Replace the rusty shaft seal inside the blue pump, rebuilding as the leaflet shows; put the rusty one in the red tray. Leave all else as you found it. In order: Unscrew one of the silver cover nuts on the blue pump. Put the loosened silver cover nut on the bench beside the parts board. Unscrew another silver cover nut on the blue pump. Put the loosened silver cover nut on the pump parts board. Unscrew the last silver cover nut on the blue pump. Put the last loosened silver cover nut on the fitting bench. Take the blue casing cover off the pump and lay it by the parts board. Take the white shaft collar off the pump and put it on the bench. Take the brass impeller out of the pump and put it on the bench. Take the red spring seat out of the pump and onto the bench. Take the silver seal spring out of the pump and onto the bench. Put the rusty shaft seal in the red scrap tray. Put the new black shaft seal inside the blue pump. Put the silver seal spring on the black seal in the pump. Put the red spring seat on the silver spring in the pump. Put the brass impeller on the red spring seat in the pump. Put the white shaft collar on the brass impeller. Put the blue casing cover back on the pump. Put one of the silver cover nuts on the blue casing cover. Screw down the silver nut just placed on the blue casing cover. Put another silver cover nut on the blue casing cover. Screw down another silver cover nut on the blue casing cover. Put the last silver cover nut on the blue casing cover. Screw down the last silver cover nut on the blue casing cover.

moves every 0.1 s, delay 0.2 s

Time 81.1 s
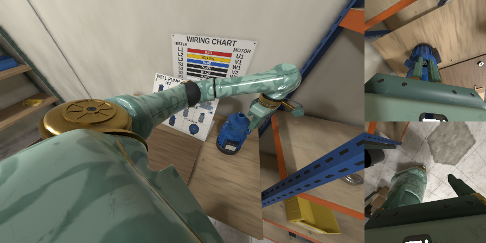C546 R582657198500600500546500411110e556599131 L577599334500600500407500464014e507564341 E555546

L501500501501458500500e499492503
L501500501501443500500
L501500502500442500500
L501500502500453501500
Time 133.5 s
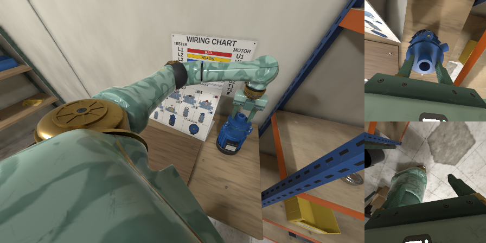C546 R582657198500600500546500411110e556599131 L567598346500600500591500459054e496549351 E555546

L500499500500500500460
L500499499500499500490
L500499500500499500490
L500499500500500500490
hold
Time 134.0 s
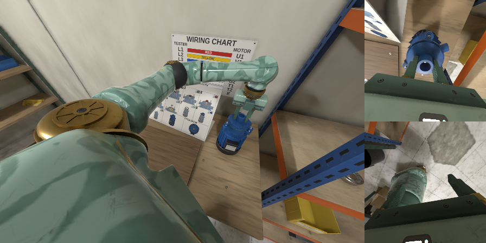C546 R582657198500600500546500411110e556599131 L567598346500600500591500459036e495549351 E555546

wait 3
L500496500
L500492500
L500485499
L499480499
L499480500
L499481500
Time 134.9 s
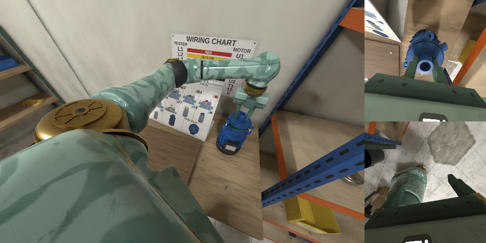C546 R582657198500600500546500411110e556599131 L567593346500600500591500459036e495546351 E555546

L492481500
L483484500
L471492500
L463500501
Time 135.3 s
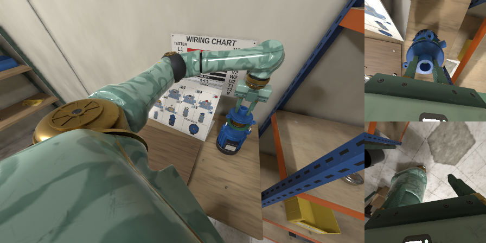C546 R582657198500600500546500411110e556599131 L562587346500600500591500459036e492542353 E555546

L459503501
L458503501
L458502501
L458503501
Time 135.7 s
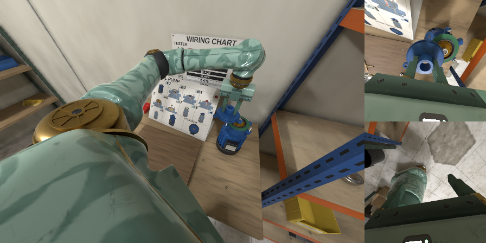C546 R582657198500600500546500411110e556599131 L547588346501600500591499459036e476542356 E555546

L459508501
L462514501
L465520501
L467523501
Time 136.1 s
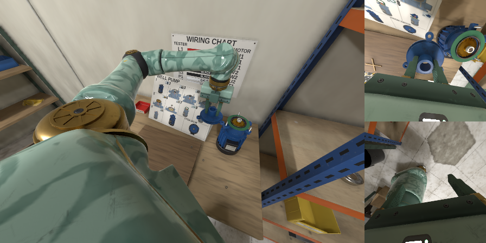C546 R582657198500600500546500411110e556599131 L529593347501600500591499459036e459544356 E555546

L468525501
L468525500
L468525500
L468524501
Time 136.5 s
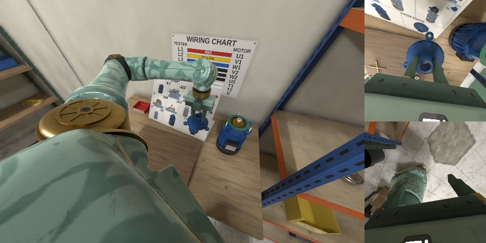C546 R582657198500600500546500411110e556599131 L515605348500600500591500459036e445546353 E555546

L468524501
L468524501
L468525500
L468525501
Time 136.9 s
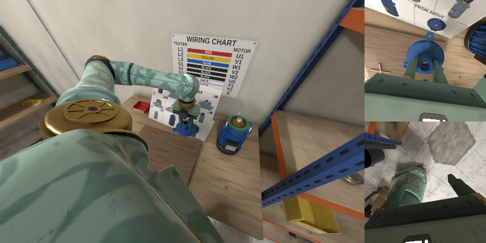C546 R582657198500600500546500411110e556599131 L501617349500600500591500459036e433545349 E555546

L468524501
L469525501
L473527500
L478530500
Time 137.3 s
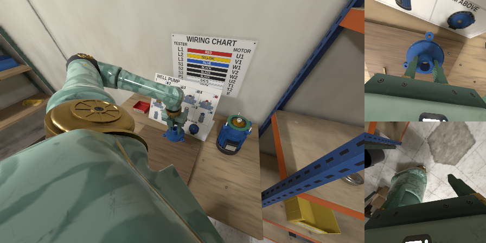C546 R582657198500600500546500411110e556599131 L490627349500600500591500459036e425542344 E555546

L487529500
L495525499
L499515499
L500506499
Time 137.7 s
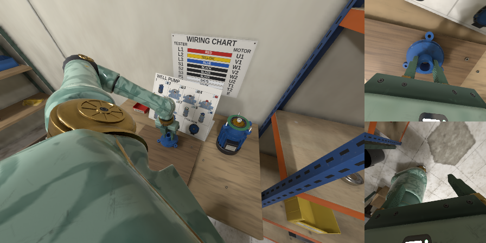C546 R582657198500600500546500411110e556599131 L484641350500600500591500459036e425543345 E555546

hold
hold
L500498500
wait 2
L500499500
hold
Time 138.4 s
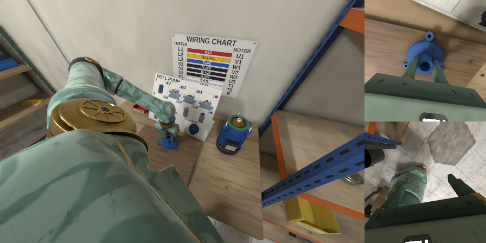C546 R582657198500600500546500411110e556599131 L484643350500600500591500459036e426544345 E555546

L500499499
hold
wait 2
L500500500
hold
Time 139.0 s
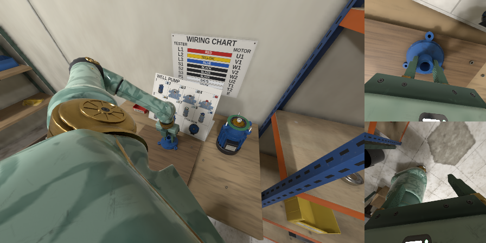C546 R582657198500600500546500411110e556599131 L484643350500600500591500459036e426545346 E555546

hold
L500501500
hold
hold
L500499499
L500499499500500500516
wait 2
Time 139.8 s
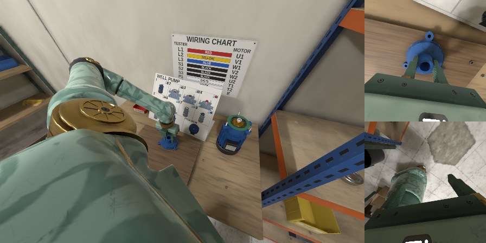C546 R582657198500600500546500411110e556599131 L484643349500600500591500459050e426545345 E555546

hold
hold
hold
L500489500
L501478500500500500503
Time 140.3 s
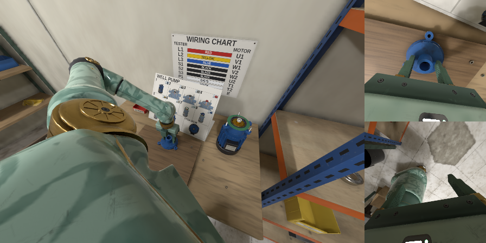C546 R582657198500600500546500411110e556599131 L484643349500600500591500459052e426545346 E555546

L510466499
L521459499500500500493
L536460499
L548464498500500500490
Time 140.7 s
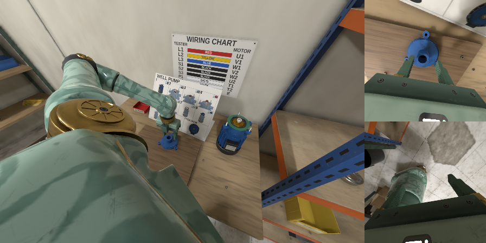C546 R582657198500600500546500411110e556599131 L488630349500600500591500459055e424541344 E555546

L554467498
L555467498500500500497
L554466497
L554466497500500500497e552504515
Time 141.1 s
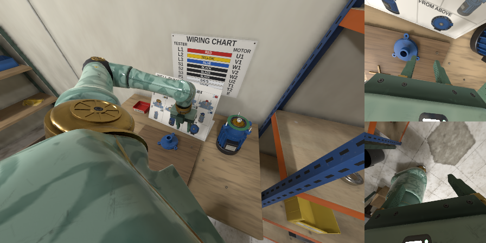C546 R582657198500600500546500411110e556599131 L512613348500600500591500460042e438548351 E555546

L554466498e555499512
L554467498500500500497e555494509
L555472497e556493505
L557478498500500500496e558494500
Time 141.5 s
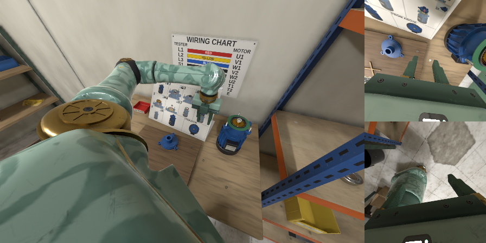C546 R582657198500600500546500411110e556599131 L533601347500600500592500460036e461548356 E555546

L559489498
L559498497
L549502497
L535502499
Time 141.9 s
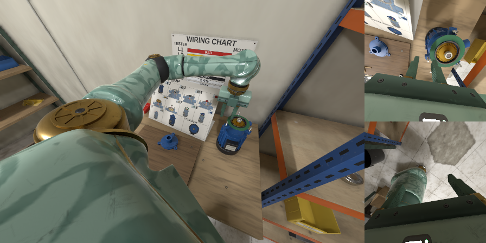C546 R582657198500600500546500411110e556599131 L558595346499600499592501460032e487546354 E555546

L517501500
L505501500501500499503
hold
L499500500500500499495
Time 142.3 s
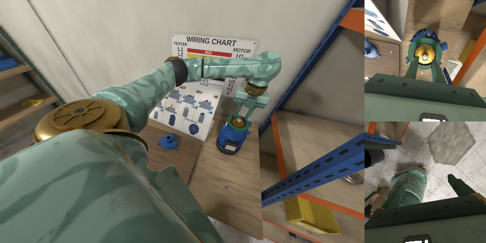C546 R582657198500600500546500411110e556599131 L567595345499600500592501460034e496546351 E555546

hold
hold
hold
hold
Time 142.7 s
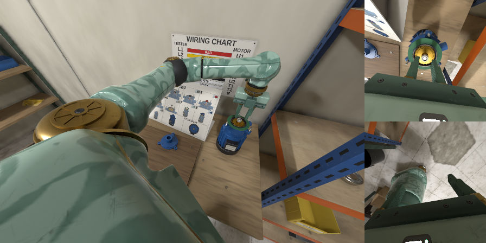C546 R582657198500600500546500411110e556599131 L567595345500600500592500460029e495547351 E555546

L500500500
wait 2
L499506500
L499511501
L499511501
L500508500
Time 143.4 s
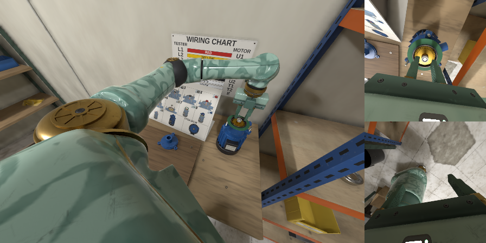C546 R582657198500600500546500411110e556599131 L567598346500600499592500460029e495548351 E555546

L500504500
L500501500500500500470
L499500500
hold
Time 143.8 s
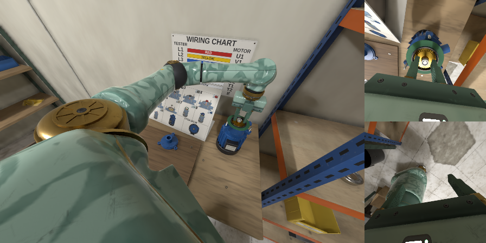C546 R582657198500600500546500411110e556599131 L567600346500600499592500460018e495549351 E555546

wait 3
L500494499
L499487498
L496481488
L492482475
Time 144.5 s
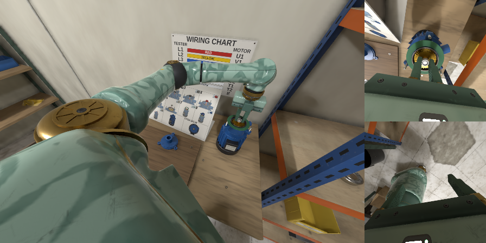C546 R582657198500600500546500411110e556599131 L567598345500600499592500460018e495548351 E555546

L487490459
L483500448
L483515448e500508499
L485529453e503518497
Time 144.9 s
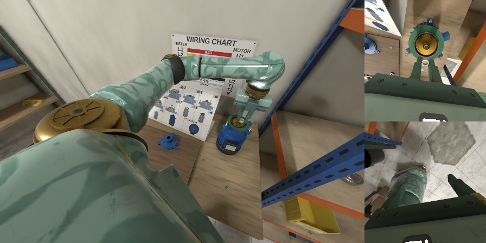C546 R582657198500600500546500411110e556599131 L562594330501600500592500460018e493544352 E555546

L487542460e505526495
L489549466e504531494
L490552470e504534492
L492551475
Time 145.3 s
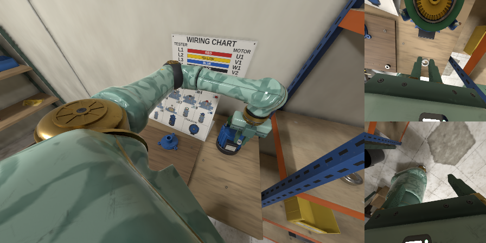C546 R582657198500600500546500411110e556599131 L556611312500600500592500460018e495555350 E555546

L495548485
L497545494
L499544498
L500543499
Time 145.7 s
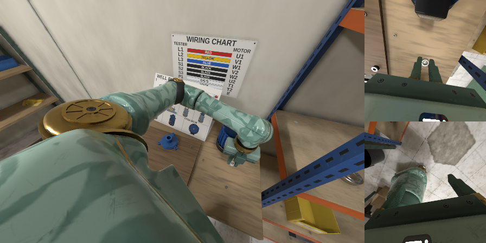C546 R582657198500600500546500411110e556599131 L554631305499600499592500460018e495567346 E555546

L500537501
L500529501
L500518501
L500509500
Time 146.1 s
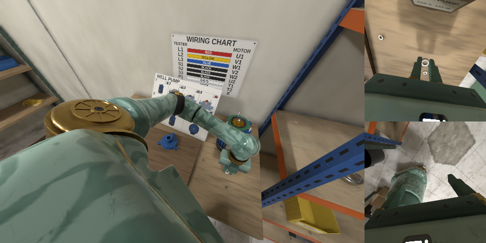C546 R582657198500600500546500411110e556599131 L554646305499600499592500460018e494576343 E555546

hold
L499500500
hold
hold
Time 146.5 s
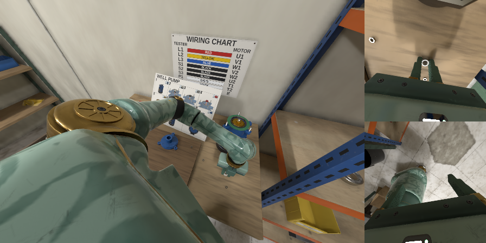C546 R582657198500600500546500411110e556599131 L554650305500600499592500460018e494578342 E555546

L500500500
hold
hold
L500501500
L500502500
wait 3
L499500500
L499499500501500500515
L500499500501500500512
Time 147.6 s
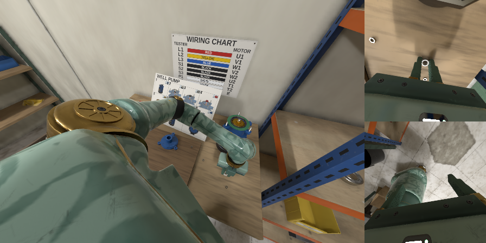C546 R582657198500600500546500411110e556599131 L554650305500600499592500460018e494578342 E555546

hold
hold
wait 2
L499490500
L499478500
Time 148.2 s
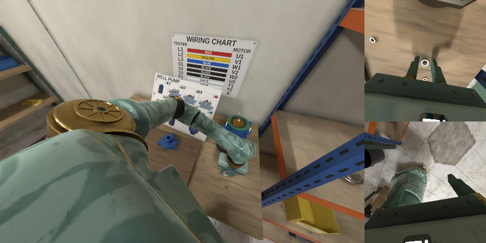C546 R582657198500600500546500411110e556599131 L554650305500600500592500460030e494578342 E555546

L500465500
L500456500
L500452500
L501451502
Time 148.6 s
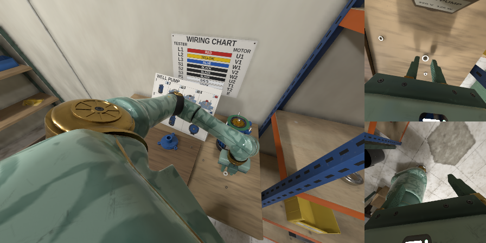C546 R582657198500600500546500411110e556599131 L554639305500600500592500460030e495570345 E555546

L503449510
L506448518
L509448526499500501500e497469508
L511449533e496471506
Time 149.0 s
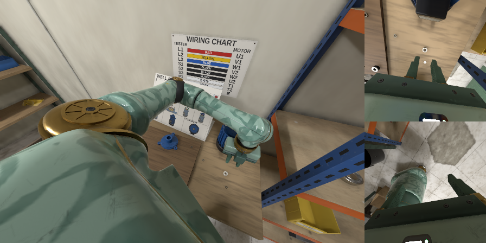C546 R582657198500600500546500411110e556599131 L555618308501600501592500460030e495557350 E555546

L512457539e496475505
L513466543e498482503
L516482550
L517495554
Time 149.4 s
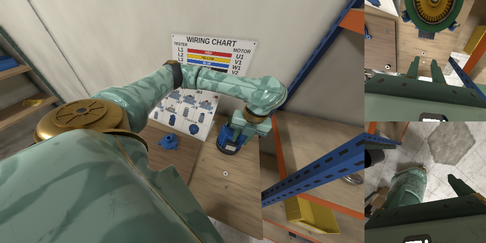C546 R582657198500600500546500411110e556599131 L560596325500600499591500460030e493546352 E555546

L514502546
L510502533
L505501517
hold
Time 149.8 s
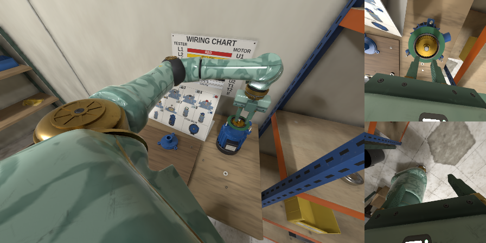C546 R582657198500600500546500411110e556599131 L567595344499600499592500460030e495547351 E555546

L500500501
L500500500
hold
hold
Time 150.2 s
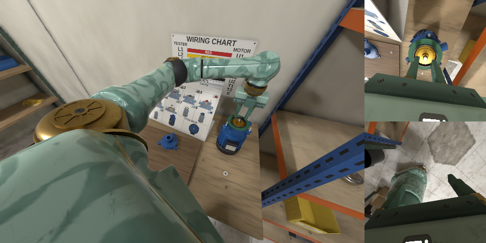C546 R582657198500600500546500411110e556599131 L567595346500600499592500460030e495547351 E555546

hold
L500504499
L500509499
L500514499
L500516500
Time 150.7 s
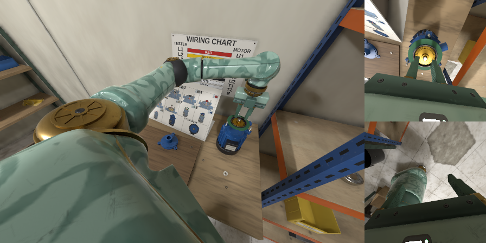C546 R582657198500600500546500411110e556599131 L567597346500600500592500460030e495548351 E555546

L499512500
L499507500
hold
L500501500500500500470
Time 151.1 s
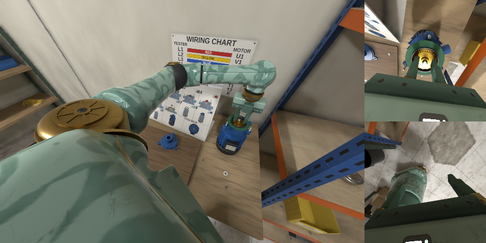C546 R582657198500600500546500411110e556599131 L567603345500600499592500460030e495551351 E555546

L500500500
hold
hold
hold
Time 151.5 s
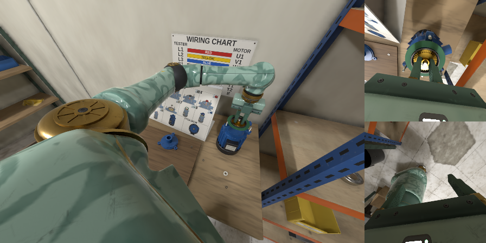C546 R582657198500600500546500411110e556599131 L567603346500600499592500460019e495551351 E555546

hold
L500494500
L500486500
L500477499
L500473496
L500478478
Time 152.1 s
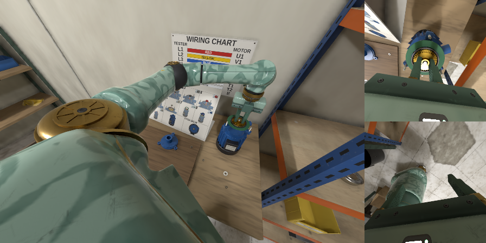C546 R582657198500600500546500411110e556599131 L567599346499600499591500460019e495548351 E555546

L501487459
L501498446
L501506441500500500500e515503493
L500520444
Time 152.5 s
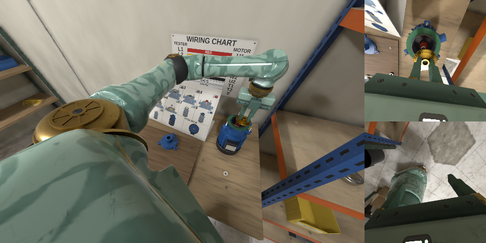C546 R582657198500600500546500411110e556599131 L567592331500600500592500460019e498543350 E555546

L500533449
L501541454
L501544457
L500545458
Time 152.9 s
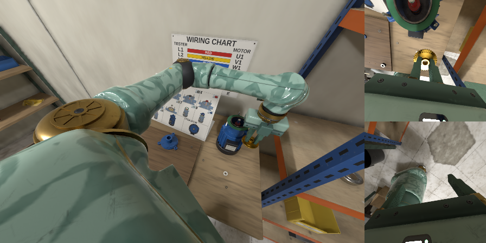C546 R582657198500600500546500411110e556599131 L568603311500600500592500460019e506551346 E555546

L500546458e515534481
L500547460e514536478
L500548465
L500546477
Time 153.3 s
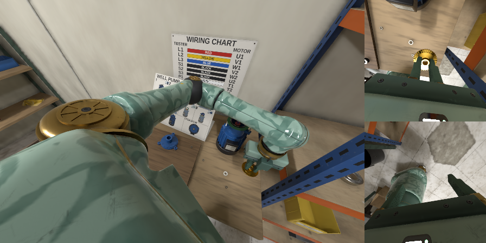C546 R582657198500600500546500411110e556599131 L568625291499600500592501460019e513564337 E555546

L499543489
L499536497
L500529500
L500518501
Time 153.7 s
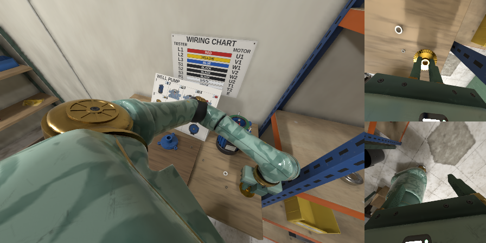C546 R582657198500600500546500411110e556599131 L568642285499600500592500460019e513576331 E555546

L500509500
hold
hold
hold
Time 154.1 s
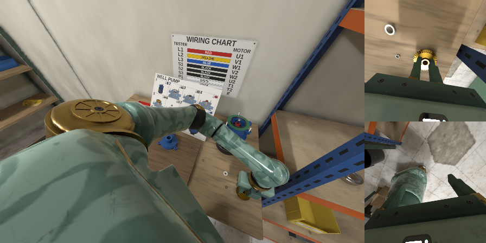C546 R582657198500600500546500411110e556599131 L568649285500600499592500460019e513579329 E555546

L500501501
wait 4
L499500500
L499499500500500500514
L500499500500500500512
hold
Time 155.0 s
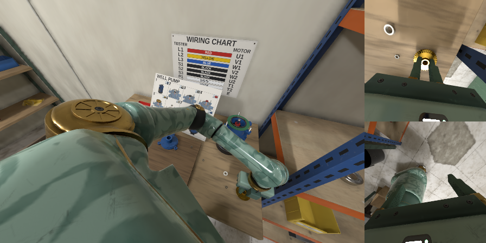C546 R582657198500600500546500411110e556599131 L568649285500600499592500460034e512579329 E555546

hold
hold
hold
L499489500
L499477500
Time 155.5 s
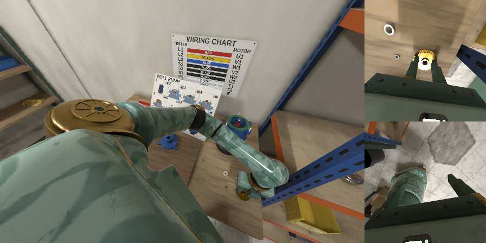C546 R582657198500600500546500411110e556599131 L568648284500600499592500460031e513579329 E555546

L500464502
L500455506
L500450519
L499450533
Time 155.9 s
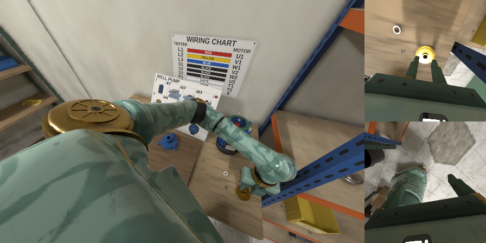C546 R582657198500600500546500411110e556599131 L568634286501600500592499460031e514570334 E555546

L499452541500500501500e485470522
L499454545
L499454546
L499455547
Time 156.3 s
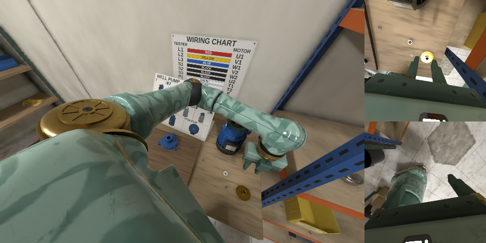C546 R582657198500600500546500411110e556599131 L568614302500600500592499460031e508557343 E555546

L499459549
L499466552500500500503
L499481557
L499495559500500501496e485502506
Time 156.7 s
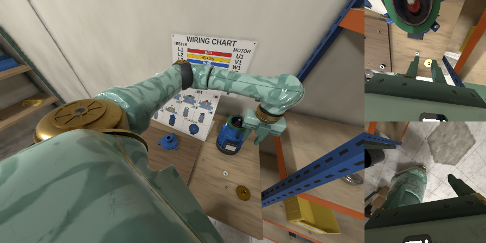C546 R582657198500600500546500411110e556599131 L568595326501600499591499460034e500546349 E555546

L499502551e491507503
L499502537501500500500
L499500519
L499500506
